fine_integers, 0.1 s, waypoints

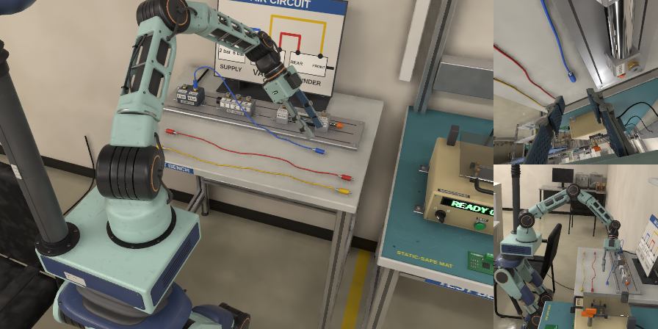R 591 -218 90, -7 -65 -76, 99 -16 5, 48. Camera -519 -489 911, 70 30 -65, 39 -92 -1
59120,-21804,8954,19681,16398,-6816,4789

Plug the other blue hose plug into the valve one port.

59108,-23183,6028,18672,16751,-7608,4790
